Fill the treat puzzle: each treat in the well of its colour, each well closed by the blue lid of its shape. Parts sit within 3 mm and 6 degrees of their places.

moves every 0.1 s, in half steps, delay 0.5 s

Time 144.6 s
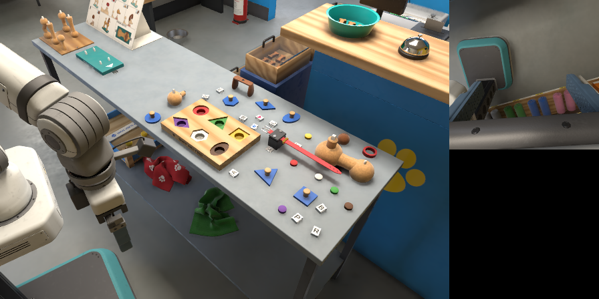C545 R449634333500600500555500416110e369548373

hold
B503500498
B509500492
B518500482
B528499470
R503502500 B536499460
B543499452
B548498444
R501500498 B552497438
B553497435
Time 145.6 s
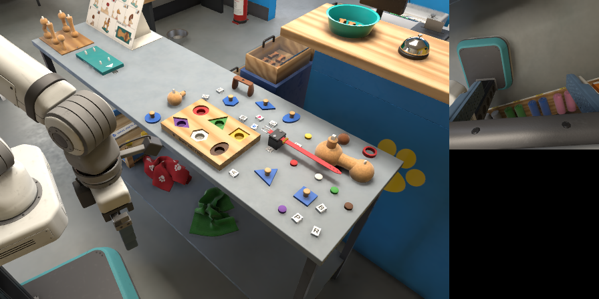C545 R454634334500600500553500415110e375548376

B552496434
B548495436
B543495441
B537494451
B529494465
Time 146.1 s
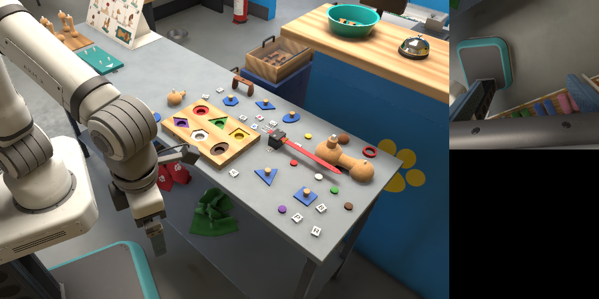C545 R469634331500600500541500409110e396548383

R500500500 B519493479
B509492494
R497498503
hold
R500500500
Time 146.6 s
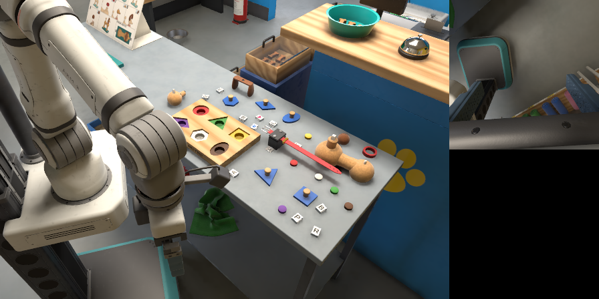C545 R477634322500600500525500403110e415548386

hold
hold
hold
hold
R502492501500500500460 B500500500
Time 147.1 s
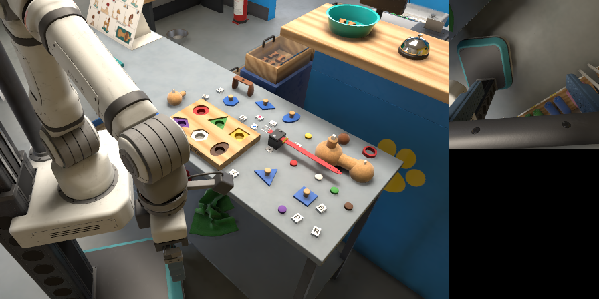C545 R478634322500600500523500403110e416548386

R505486504500500500460
R519498511500502500460
R540516524500502500460
R564534537500504500460
R574540546500508500460
R582544552500508500460
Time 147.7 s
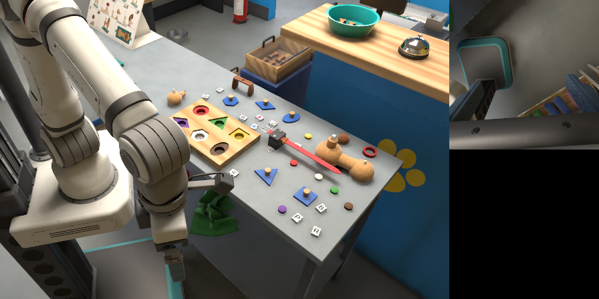C545 R478634322500600500523500403110e416548386

R587546552500508500500
R586548553501508498500
R586548553501510498500
R586546553501510498500
R587546552500508497500
